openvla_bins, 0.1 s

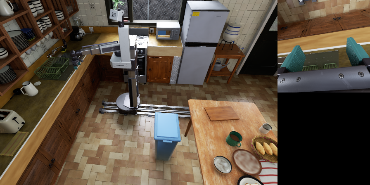R -809 -346 1956, 2 72 69, -9 69 -72, 94. Base. Camera 1297, -2 -72 -69

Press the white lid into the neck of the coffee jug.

128 128 128 128 128 128 255 151 128 128
